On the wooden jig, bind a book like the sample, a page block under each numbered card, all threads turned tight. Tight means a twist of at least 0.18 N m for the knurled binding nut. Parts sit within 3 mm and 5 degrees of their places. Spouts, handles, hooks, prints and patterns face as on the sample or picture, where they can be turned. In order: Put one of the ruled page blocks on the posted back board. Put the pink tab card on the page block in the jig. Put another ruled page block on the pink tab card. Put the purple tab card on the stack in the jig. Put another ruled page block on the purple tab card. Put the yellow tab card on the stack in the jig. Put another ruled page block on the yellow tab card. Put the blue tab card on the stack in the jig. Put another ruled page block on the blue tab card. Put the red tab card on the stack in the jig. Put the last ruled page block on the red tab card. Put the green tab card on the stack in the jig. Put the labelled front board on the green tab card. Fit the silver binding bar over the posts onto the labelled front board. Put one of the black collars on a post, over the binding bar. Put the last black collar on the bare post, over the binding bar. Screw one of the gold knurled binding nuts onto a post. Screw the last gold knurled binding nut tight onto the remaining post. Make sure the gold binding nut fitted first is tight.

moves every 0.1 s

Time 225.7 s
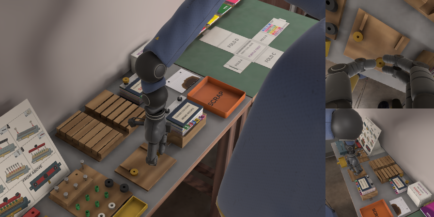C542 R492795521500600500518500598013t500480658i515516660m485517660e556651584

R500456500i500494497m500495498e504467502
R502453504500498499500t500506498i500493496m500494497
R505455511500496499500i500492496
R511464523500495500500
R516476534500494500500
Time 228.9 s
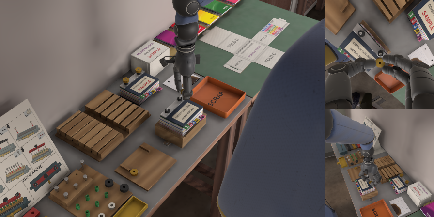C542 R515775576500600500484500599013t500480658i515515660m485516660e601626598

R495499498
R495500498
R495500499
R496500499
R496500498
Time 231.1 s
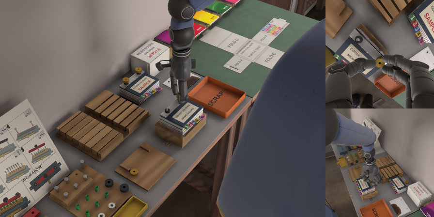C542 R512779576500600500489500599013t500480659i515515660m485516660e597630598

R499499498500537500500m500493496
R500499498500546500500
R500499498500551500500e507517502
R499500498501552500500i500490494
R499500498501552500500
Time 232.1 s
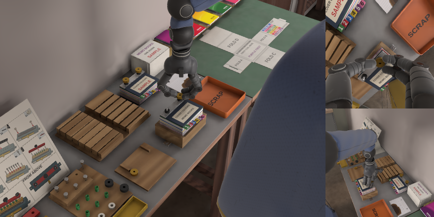C542 R512779576500600500600500495013t500480659i515515660m485516660e605645600

R499500498501552500500
R500500498501552500500e503516500
R499500498500552500500
R499500498500552500500
R499500499500552500500e505513500
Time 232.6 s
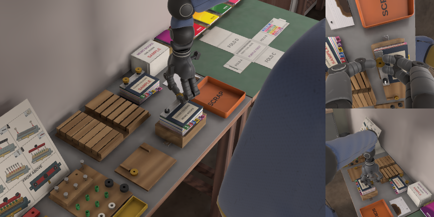C542 R512779576500600500555500416013t500480659i515515660m485516660e609653601

R499500499500551500500
R499500499500552500500
R499500499500552499500
R499500499500551499500e502513499
R500500498500550500500
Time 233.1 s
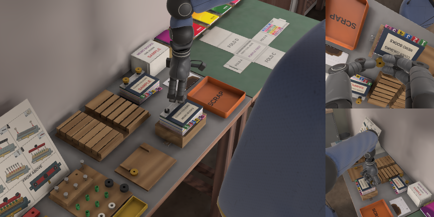C542 R512779576500600500467500406013t500480659i515515660m485516660e610659600

R500500499501550500500e504512499
R500500499501550500500
R499500499500549500500e503510499
R500500499500549500500
R500500499500550500500
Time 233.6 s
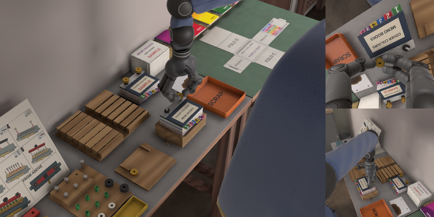C542 R512779576500600500406500467013t500480659i515515660m485516660e612664600

R500500499500550500500
R500500499500550500500e503509499
R500500499501549500500
R500500499501549499500
R500500499500550500500
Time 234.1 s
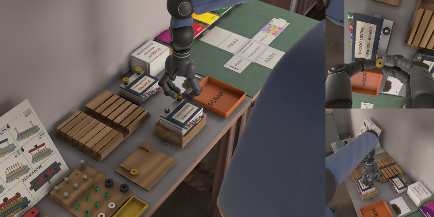C542 R512779576500600500415500553013t500480659i515515660m485516660e613669599

R500500499500545500500e502501500
R501500499500535500500e497485502
R501500499500522500500e494482502
R501500499500510500500
hold
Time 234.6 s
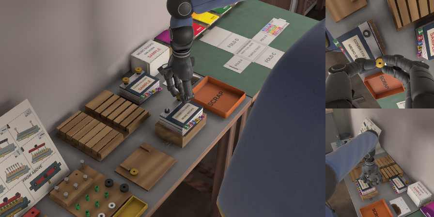C542 R512779576500600500455500589013t500480659i515515660m485516660e612665600

hold
R500499499500500500500
hold
hold
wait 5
Rt500507497i500491495m500494497e499498500
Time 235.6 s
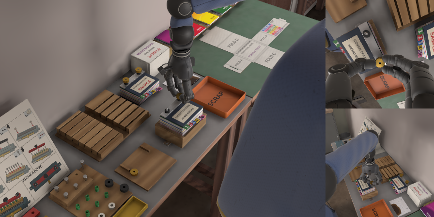C542 R512779576500600499455500589013t500480659i515515660m485516660e612665600

R500500499501498500500t500503499i500496498m500497499e498491501
Rt500499500i500501500m500501500e496489501
R501500499500497500500t500498500i500502500m500502500e497489501
R501500499500488500500t500497500i500504500m500504500
R500499499500477500500t500496500i500505500m500505500
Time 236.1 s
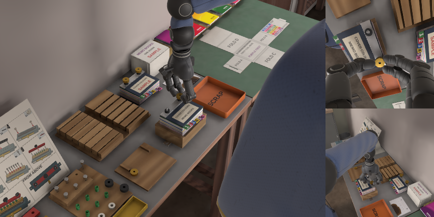C542 R512780576500600500444500583019t500477659i515518660m485519660e611659600

R500499498500464500500t500494501i500507500m500507500
R500499498500455500500t500497500i500506500m500505500e496492500
R500499499500451500500
R499498500500451500500e497487501
R500499499500451500500
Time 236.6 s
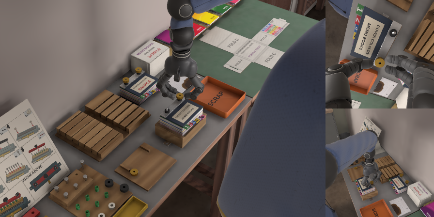C542 R512780576500600500401500516028t500473659i515524660m485524660e609655601

R500498499500450500500
R499497499500449500500e497487500
R499499499500451500500
R499498499500452500500
R500500498500453500500
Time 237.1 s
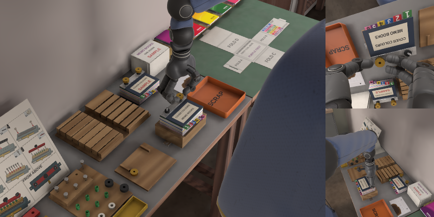C542 R512780576500600500425500434028t500473659i515524660m485524660e607649601

R500499498500451500500
R500499499500449500500
R499498499500448500500
R499499499500448500500
R499499498500449500500e493488499
